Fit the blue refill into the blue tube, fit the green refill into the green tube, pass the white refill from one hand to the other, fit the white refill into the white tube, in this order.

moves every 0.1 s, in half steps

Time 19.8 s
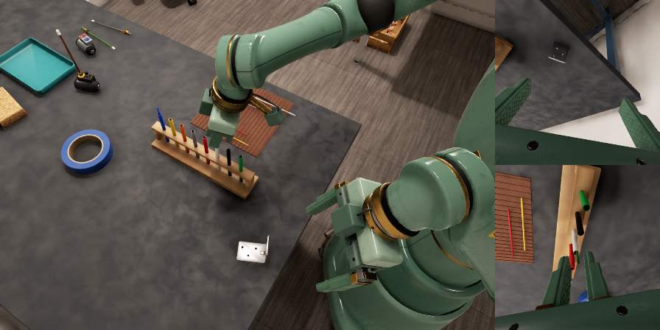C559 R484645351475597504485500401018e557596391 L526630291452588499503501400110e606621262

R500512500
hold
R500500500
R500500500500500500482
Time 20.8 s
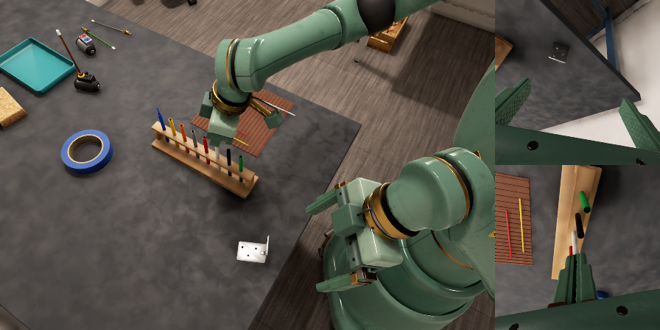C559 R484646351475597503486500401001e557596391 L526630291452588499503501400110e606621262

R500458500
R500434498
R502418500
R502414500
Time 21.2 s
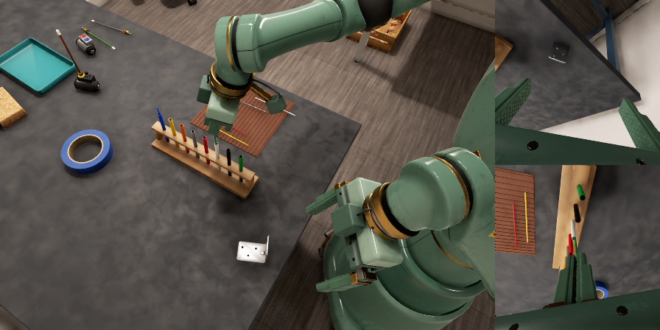C559 R484634351474597503486499401002e555594392 L526630291452588499503501400110e606621262

R500420500
R500432500
R504442498
R515454492
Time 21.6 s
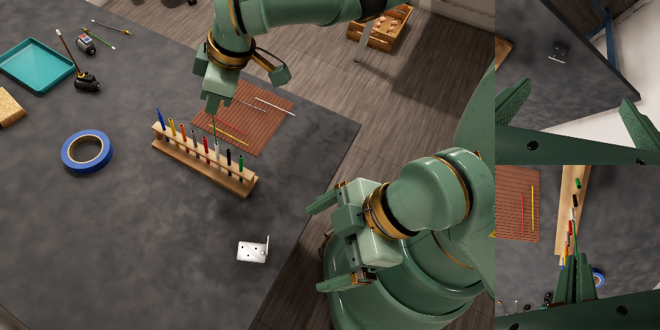C559 R485619351474597503486500401002e552590392 L526630291452588499503501400110e606621262

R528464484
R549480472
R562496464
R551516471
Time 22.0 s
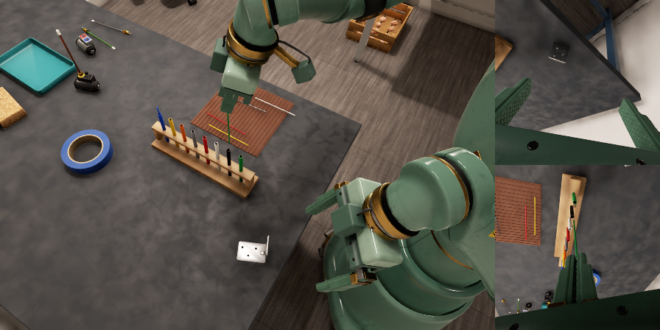C559 R493614346474596503486500401002e552590393 L526630291452588499503501400110e606621262

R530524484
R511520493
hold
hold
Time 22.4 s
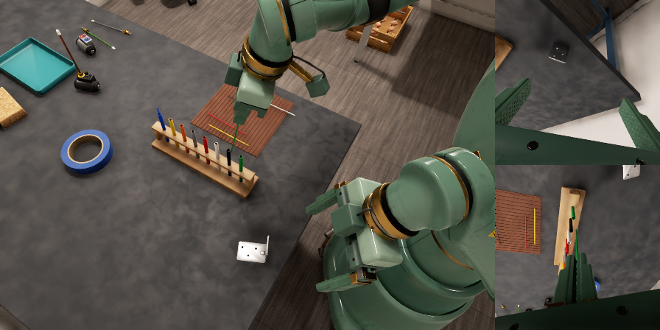C559 R497618343475597503486500401002e554592392 L526630291452588499503501400110e606621262

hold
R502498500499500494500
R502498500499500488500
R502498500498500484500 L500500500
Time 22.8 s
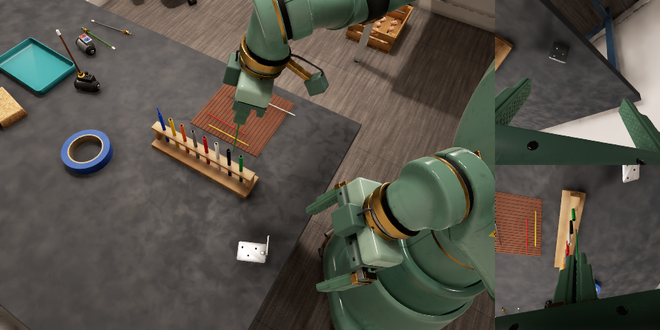C559 R497618343479598503486500401002e553591392 L526630291452588499503501400110e606621262

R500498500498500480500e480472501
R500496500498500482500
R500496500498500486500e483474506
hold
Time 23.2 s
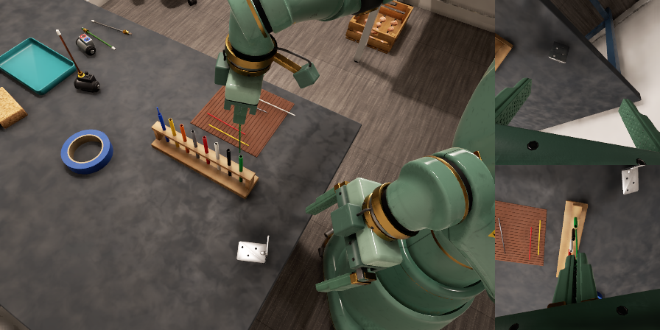C559 R497617343490600502486500401002e549586392 L526630291452588499503501400110e606621262

hold
R502498500
hold
hold
R500504500
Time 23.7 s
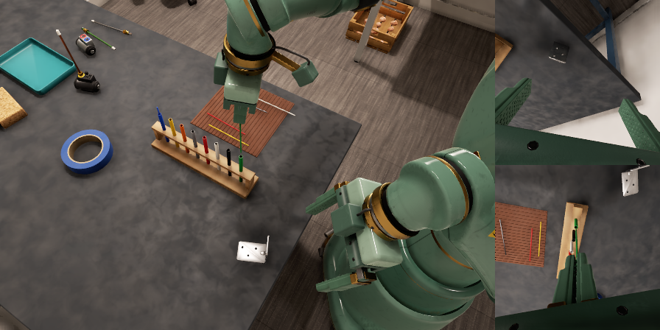C559 R497617343491600501486500401002e549585393 L526630291452588499503501400110e606621262

R500508500
R502510500
R502510500
R502510500
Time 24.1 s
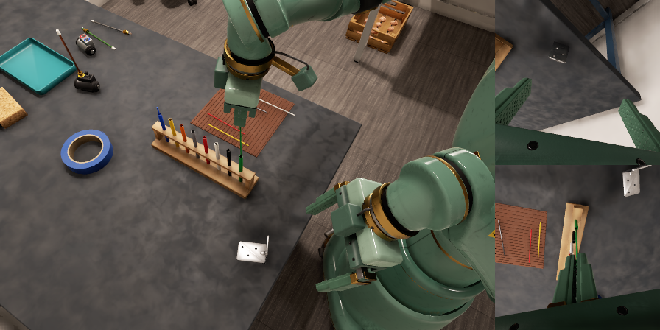C559 R497620343491600501486500401002e550586392 L526630291452588499503501400110e606621262

R500508500
R500508500
R500508500
R500510500
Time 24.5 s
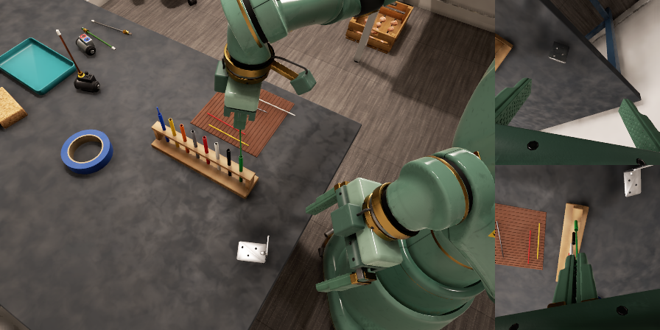C559 R497621343491600501486500401002e550588392 L526630291452588499503501400110e606621262

R502510500
R502506500
hold
hold
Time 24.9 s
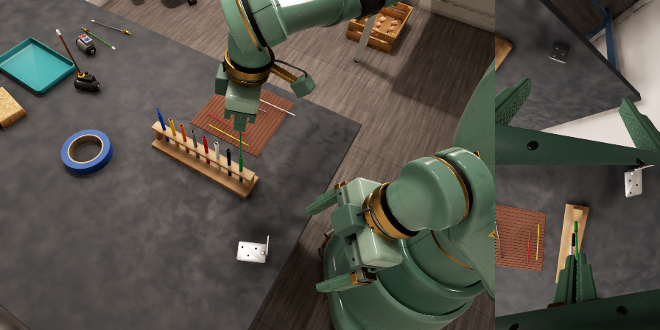C559 R497623343491600501486500401002e551588392 L526630291452588499503501400110e606621262

R500516500
R500534502
R502546500
R500552500
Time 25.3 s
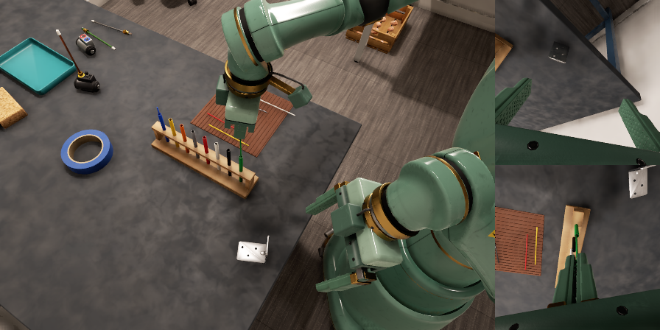C559 R497630343492600502486500401002e553591391 L526630291452588499503501400110e606621262

R500560500
R502566500
R502558500
R500546500
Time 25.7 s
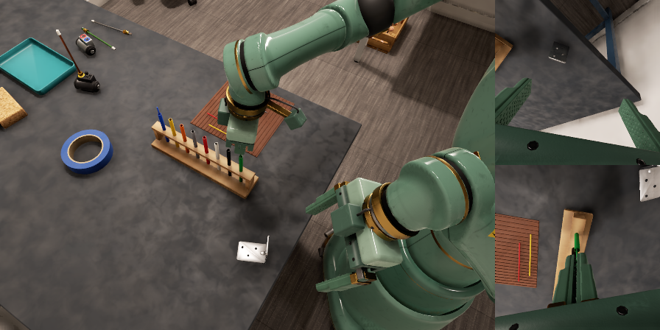C559 R497643343492600502486500401002e556596389 L526630291452588499503501400110e606621262

R500530500
R500518500
hold
hold
R502500500
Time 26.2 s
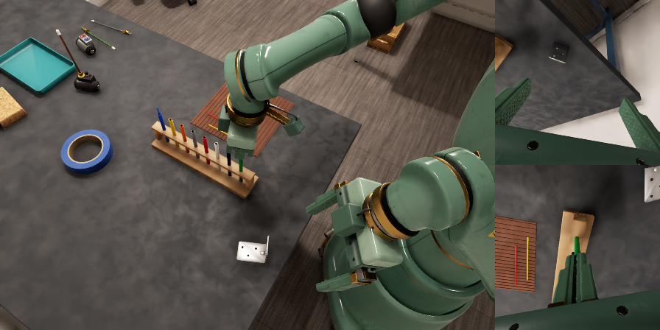C559 R497646343491600501486500401002e557597389 L526630291452588499503501400110e606621262

hold
R502500500500500500516
hold
hold
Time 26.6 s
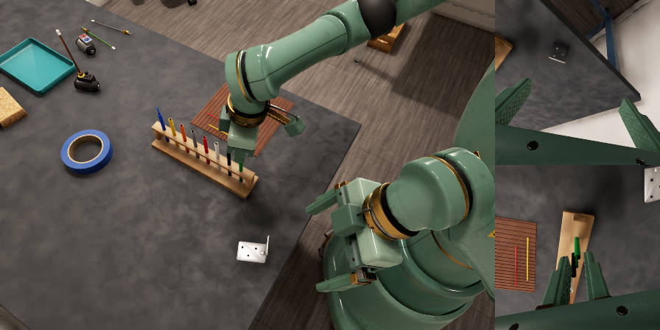C559 R497646343491600502486500401018e558597389 L526630291452588499503501400110e606621262

hold
hold
hold
R500482500 L498492512502504504460
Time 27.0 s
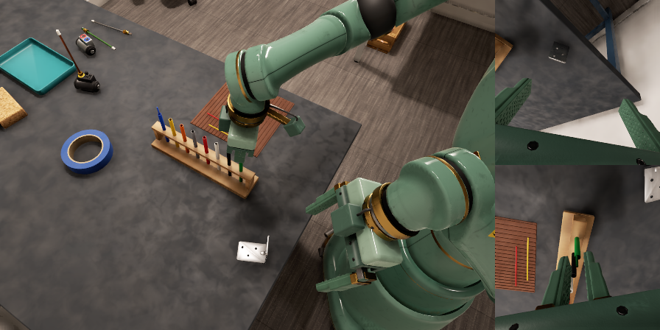C559 R497646343491600502486500401018e557597389 L526630291452588499503501400109e606621262

R500462504500502500511 L491484527503510508460
R506448519500504498500 L485472544506518513460
R515450538500508498500 L483464557508524517460
R526480563500512496500 L480458567511528521470e467492478
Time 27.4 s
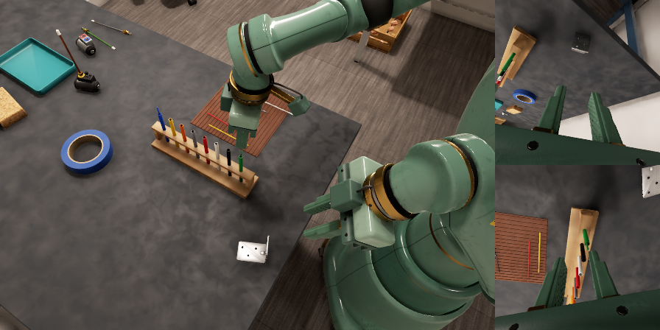C559 R499636349492600501482500402029e557595393 L523624301444582511488505401026e602621261

R535514584500516496500e540514563 L479456573511530521500e463490476
R538534594500518496500e551520566 L479456573511530521500e459490481
R538536594500520496500 L481456573511530523500
R536536594499520494500 L481456571511530523500
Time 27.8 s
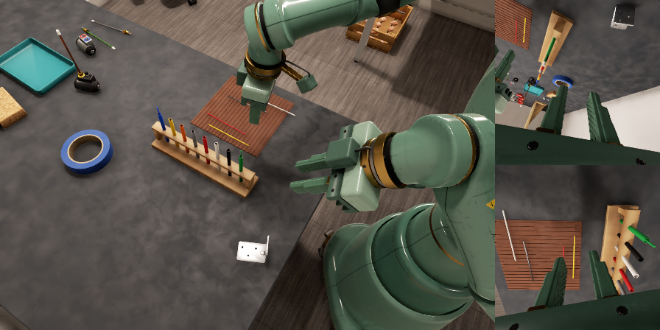C559 R507643368495600502469500405029e566598407 L519615317436571529467508406026e594619257

R538536594499518494500 L481454571511530521500
R538536594498518496500 L482456569511530521500
R538536592498518496500 L484460565510528519500
R538538590500518496500e554500546 L488468550508522515500
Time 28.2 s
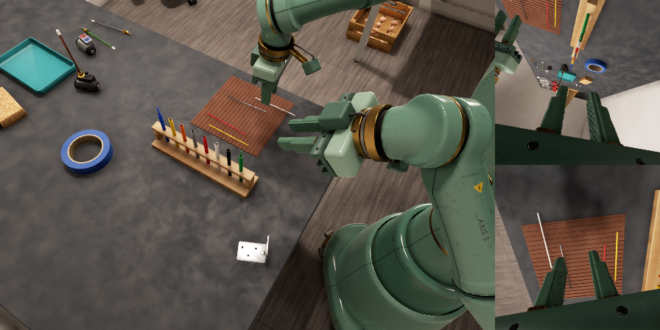C559 R515650387498600500456499410029e578598420 L515607330434560546448508415026e586616256

R537546582500516496500e553500536 L492478533505514511500
R534558562500514496500e545506521 L498488516505508505500
R529566539500510498500 L501494506
R522560517
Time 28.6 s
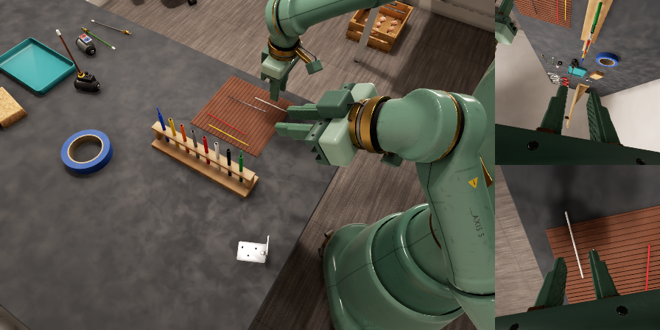C559 R521663399500600500449500414029e587599425 L514605334435557550443508418026e583615256

R513544504
R506522497
R502506498
hold
hold
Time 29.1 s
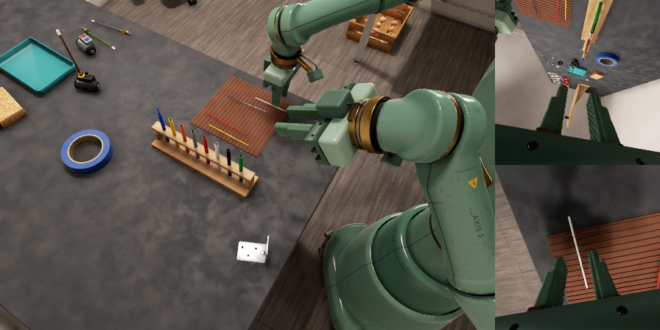C559 R522667399500600500449500414029e589601424 L514604334435556551443508418026e583615256

R494514503500500500485
R489528505
R491534505
R495530505
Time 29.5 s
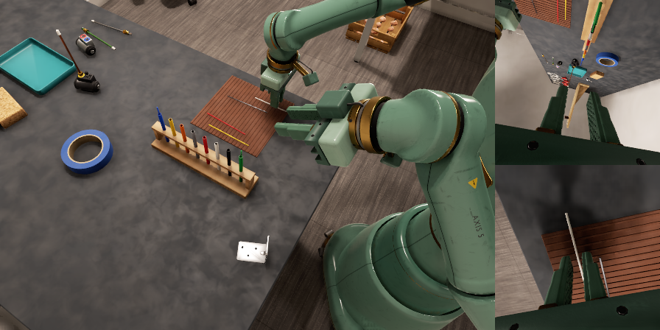C559 R521672400500600500449500414014e588602422 L514605333435556551443508418026e583615256

R498520502
hold
hold
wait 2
R500502500
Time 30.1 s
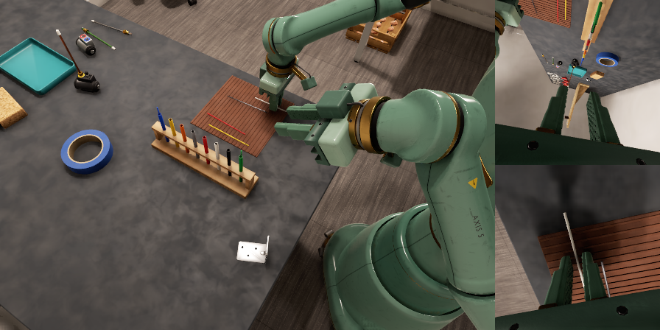C559 R520675400500600500449500414014e588603420 L514605333435556551443508418026e583615256

R500506502
R500506500
R502506500
R500500500
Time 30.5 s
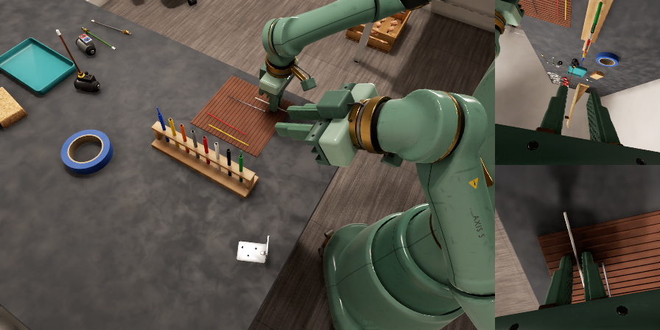C559 R520675400500600500449500414014e588603420 L514604333435556551443508418026e583615256

hold
hold
R502500500
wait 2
R502498500
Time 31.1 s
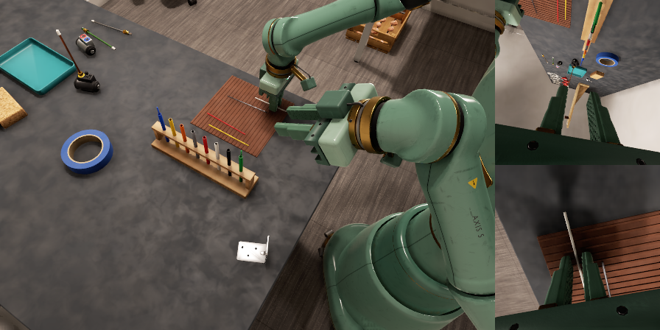C559 R520675400500600500449500414014e588603420 L514605333435556551443508418026e583615256

R502498500500500500487
hold
hold
hold
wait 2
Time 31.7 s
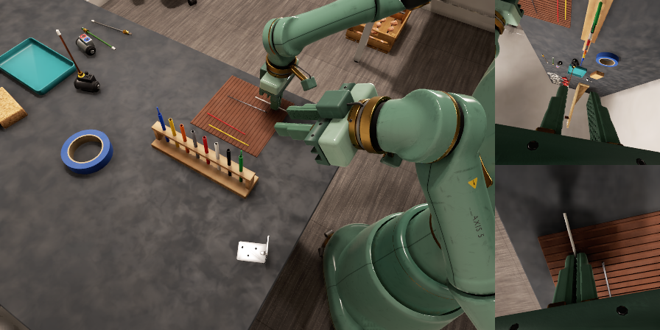C559 R521675400500600500449500414002e588603420 L514604334435556551443508418026e583615256

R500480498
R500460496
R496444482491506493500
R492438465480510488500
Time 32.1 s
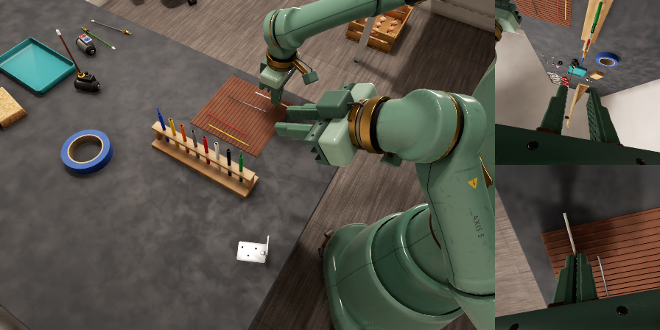C559 R520668399501600498447499415002e587601422 L514604334435556551443508418026e583615256

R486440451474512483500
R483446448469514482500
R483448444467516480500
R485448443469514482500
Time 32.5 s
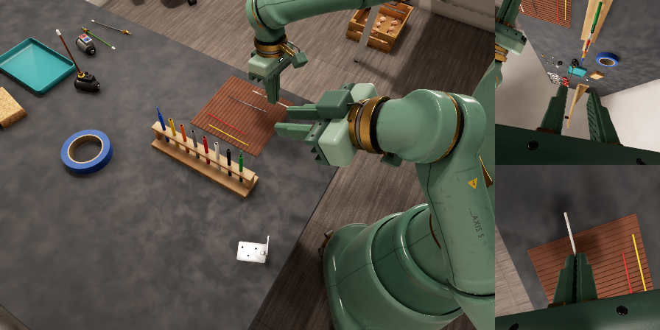C559 R517657388512597477438489422002e580599421 L514605333435556551443508418026e583615256

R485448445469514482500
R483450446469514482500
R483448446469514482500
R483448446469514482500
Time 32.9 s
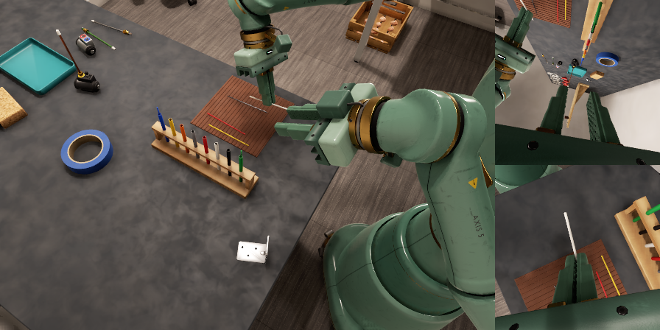C559 R513646377521587456429482432002e572596418 L514605333435556551444508418026e583615256

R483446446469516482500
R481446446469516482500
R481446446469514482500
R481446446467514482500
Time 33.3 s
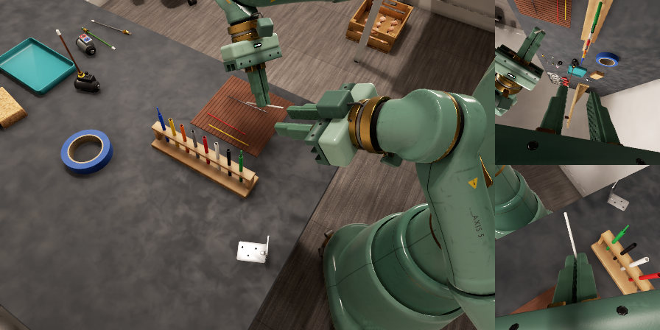C559 R509635366526572436419479444002e566593414 L514604334435556551443508418026e583615256

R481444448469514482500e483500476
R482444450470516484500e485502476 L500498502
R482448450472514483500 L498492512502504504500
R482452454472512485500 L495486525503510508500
